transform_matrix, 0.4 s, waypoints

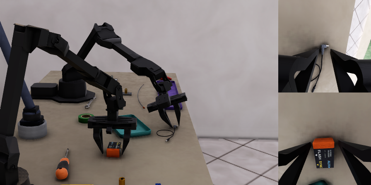R 299 -163 20, 1 1 -100, -100 5 0, 60. L 515 87 17, 36 -6 -93, 93 -8 36, 25. Camera 388 -1291 538, -1 96 -28, 100 1 2
right matrix: -0.053 -0.999 0.005 0.299 -0.999 0.053 0.012 -0.163 -0.012 -0.005 -1.000 0.020; gripper: 0.060
left matrix: 0.097 0.928 0.359 0.515 0.995 -0.081 -0.061 0.087 -0.028 0.363 -0.931 0.017; gripper: 0.025

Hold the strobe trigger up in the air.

right matrix: -0.050 -0.999 0.004 0.299 -0.999 0.050 0.012 -0.163 -0.012 -0.004 -1.000 0.020; gripper: 0.048
left matrix: 0.097 0.928 0.359 0.515 0.995 -0.081 -0.060 0.088 -0.027 0.363 -0.931 0.017
